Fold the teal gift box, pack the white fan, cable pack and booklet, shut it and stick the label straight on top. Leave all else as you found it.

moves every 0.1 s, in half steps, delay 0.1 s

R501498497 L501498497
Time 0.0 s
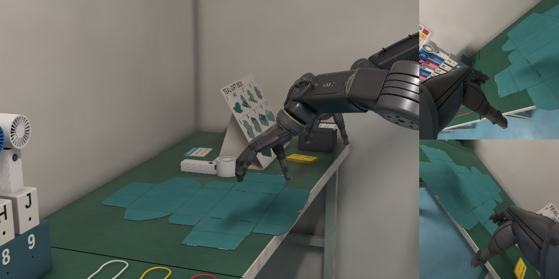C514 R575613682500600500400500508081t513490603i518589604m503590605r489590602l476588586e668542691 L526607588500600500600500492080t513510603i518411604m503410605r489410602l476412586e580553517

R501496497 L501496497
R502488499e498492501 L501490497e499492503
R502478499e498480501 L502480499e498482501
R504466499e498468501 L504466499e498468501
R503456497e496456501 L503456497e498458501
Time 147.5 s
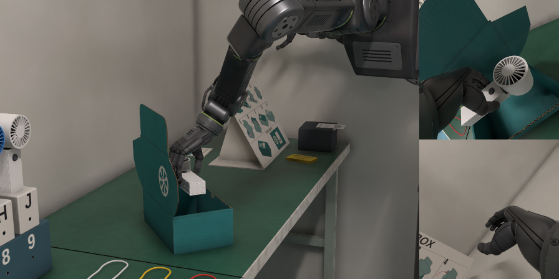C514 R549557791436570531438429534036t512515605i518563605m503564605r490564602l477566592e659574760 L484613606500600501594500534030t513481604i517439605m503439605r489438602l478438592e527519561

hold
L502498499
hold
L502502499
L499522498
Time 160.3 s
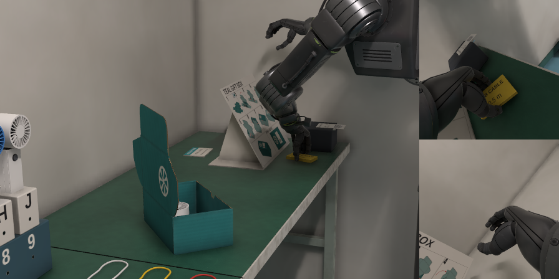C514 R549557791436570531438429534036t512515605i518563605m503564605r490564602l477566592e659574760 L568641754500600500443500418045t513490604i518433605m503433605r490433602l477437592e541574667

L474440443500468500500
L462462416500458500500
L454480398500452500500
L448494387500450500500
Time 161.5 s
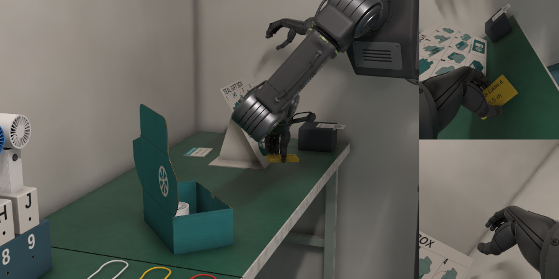C514 R549557791436570531438429534036t512515605i518563605m503564605r490564602l477566592e659574760 L547631712500600500509500400045t513490604i518433605m503433605r490433602l477437592e525581617

L439484384498448501500
L440476386498448501500e503468394
L439470388498448501500
L439464391498448501500
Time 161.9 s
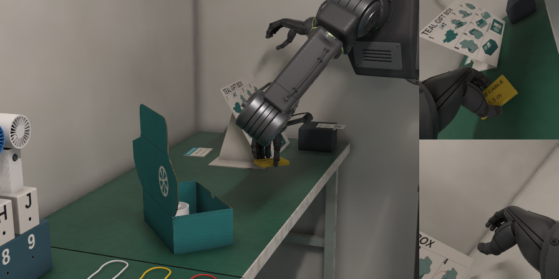C514 R549557791436570531438429534036t512515605i518563605m503564605r490564602l477566592e659574760 L538629694500600500537500407045t513490604i518433605m503433605r490433602l477437592e527579599

L439458394500450500500
L439454394500450500500
L439452394498448501500
L439454394498448501500
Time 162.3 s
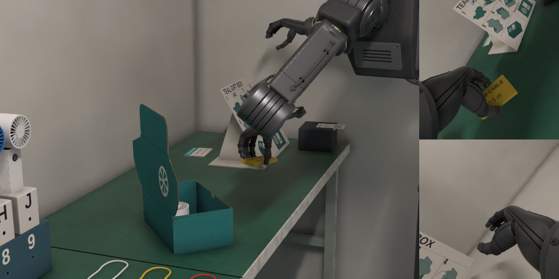C514 R549557791436570531438429534036t512515605i518563605m503564605r490564602l477566592e659574760 L528622677500600500561500421045t513490604i518433605m503433605r490433602l477437592e527571584

L439458394498448501500t499484498m501504500r499502500
L439466391498448501500
L438472390498448501500
L439478388498448501500
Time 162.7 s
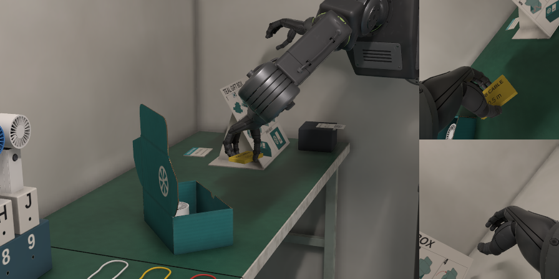C514 R549557791436570531438429534036t512515605i518563605m503564605r490564602l477566592e659574760 L518616660500600500581500441045t512490604i518433605m504433605r489433602l477437592e527558572

L439482388498448501500
L439486388498448501500
L438488387500448500500
L440494386500450500500
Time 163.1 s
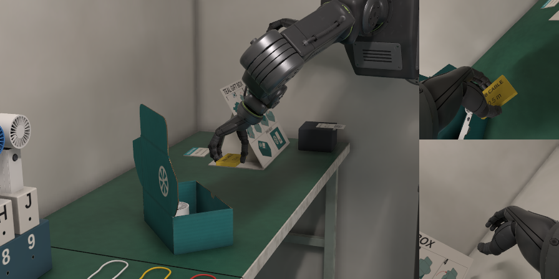C514 R549557791436570531438429534036t512515605i518563605m503564605r490564602l477566592e659574760 L509613643500600500594500467045t512490604i518433605m504433605r489433602l477437592e528542563

L440496386498450501500
L443500386498450501500
L443502386498448501500
L443504386498448501500
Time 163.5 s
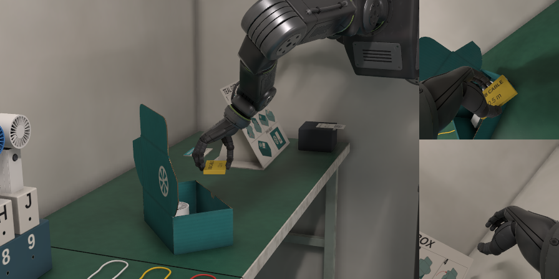C514 R549557791436570531438429534036t512515605i518563605m503564605r490564602l477566592e659574760 L499612625500600500600500494045t512490604i518433605m504433605r489433602l477437592e528526560

L441506387498448501500
L444514395498448501500
L452522406500452500500
L468520435498464501500
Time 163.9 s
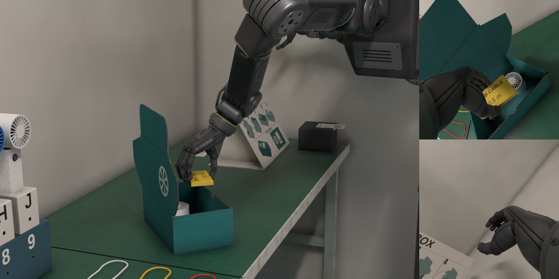C514 R549557791436570531438429534036t512515605i518563605m503564605r490564602l477566592e659574760 L490614607500600500597500522045t512490604i518433605m504433605r489433602l477437592e529517560

L483512463
hold
hold
hold
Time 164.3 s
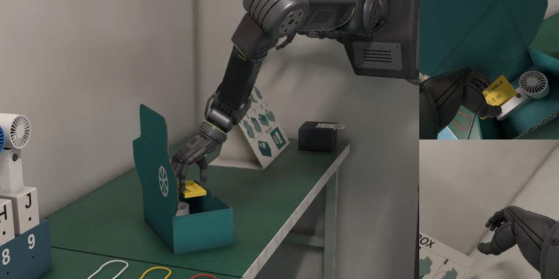C514 R549557791436570531438429534036t512515605i518563605m503564605r490564602l477566592e659574760 L485616599500600500593500537045t512490604i518433605m504433605r489433602l477437592e529518560

Lt501484498m499504499r501503500
hold
hold
L503500500
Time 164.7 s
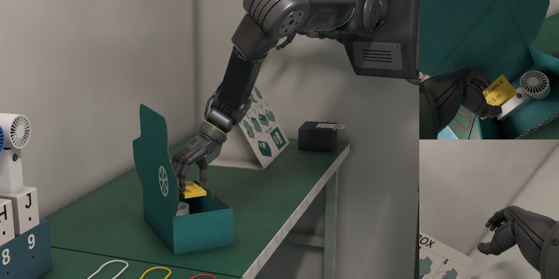C514 R549557791436570531438429534036t512515605i518563605m503564605r490564602l477566592e659574760 L485617598500600499593500537045t513490604i518433605m503433605r489433602l477437592e529518560

hold
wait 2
L504526502
L505554504
L504578502
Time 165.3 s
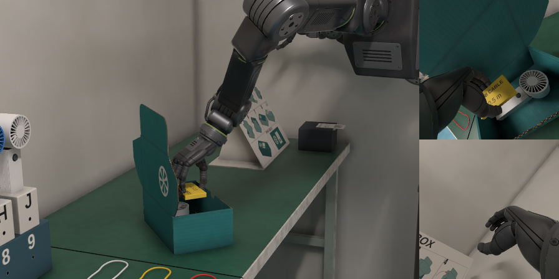C514 R549557791436570531438429534036t512515605i518563605m503564605r490564602l477566592e659574760 L486619599500600499593500537045t513490604i518433605m503433605r489433602l477437592e529519560

L503582500
L503560500
L503534500
hold
